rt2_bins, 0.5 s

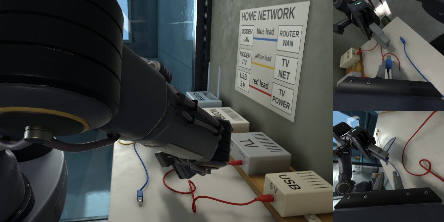R 409 -64 95, -12 88 -45, 43 -37 -83, 24. L 438 7 90, -3 -77 -64, -71 46 -53, 15. Base. Camera 275 -657 372, 22 93 -28, 97 -23 0

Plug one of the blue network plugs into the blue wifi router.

0 129 119 132 118 116 138 199 146 191 126 139 143 196 255 128 128 128
